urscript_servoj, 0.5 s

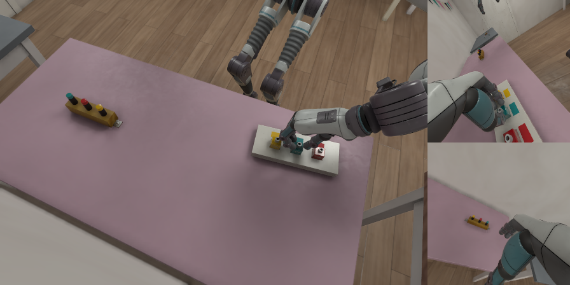R joints 125 71 -58 126 -102 94 -128, 625 -309 289, 0 0 -100, 100 0 0, 119, tips 21 -14 152, 30 130 154, 6 130 155. L joints 99 81 -61 110 112 -66 -46, 632 391 64, 1 1 -100, -36 93 0, 18, tips 22 -39 153, 34 -77 154, 9 -77 154. Torso joints 290. Camera 1023 396 648, -37 -29 -88, -60 80 -1
servoj([2.1840, 1.2416, -1.0119, 2.2060, -1.7720, 1.6326, -2.2411]) # right
rq_move(0) # right
set_thumb([0.021, -0.014, 0.152]) # right
set_index([0.030, 0.130, 0.154]) # right
set_middle([0.006, 0.130, 0.155]) # right
servoj([1.7203, 1.4102, -1.0659, 1.9138, 1.9537, -1.1471, -0.8038]) # left
rq_move(217) # left
set_thumb([0.022, -0.039, 0.153]) # left
set_index([0.034, -0.077, 0.154]) # left
set_middle([0.009, -0.077, 0.154]) # left
set_torso([0.290])

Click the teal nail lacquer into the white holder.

servoj([1.7203, 1.4085, -1.0630, 1.9039, 1.9687, -1.1528, -0.8103]) # left
rq_move(247) # left
set_thumb([0.022, -0.046, 0.153]) # left
set_index([0.034, -0.068, 0.155]) # left
set_middle([0.009, -0.069, 0.154]) # left
